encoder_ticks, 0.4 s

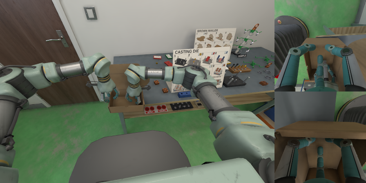R joints 79 19 -92 90 -134 102 74, 509 -50 18, 3 0 -100, -84 54 -3, 32, tips 0 -24 147, 21 12 146, -21 12 147. L joints 88 27 -92 99 -126 106 65, 494 101 90, 1 1 -100, 90 44 1, 31, tips 0 24 147, 20 -11 146, -21 -12 146. Torso joints 328. Base. Head -8 48. Camera 99 -11 561, 66 -9 -74, -14 -99 0
2950,2259,1002,3077,526,3205,2887,32,0,-24,147,21,12,146,-21,12,147,3054,2354,996,3177,616,3252,2793,31,0,24,147,20,-11,146,-21,-12,146,328,0,0,2048,1957,2593

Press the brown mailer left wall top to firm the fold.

2931,2259,998,3066,519,3188,2885,44,0,-26,147,33,25,151,-21,11,147,3035,2343,991,3167,607,3239,2800,31,0,24,147,20,-11,147,-21,-12,146,327,0,0,2048,1957,2593
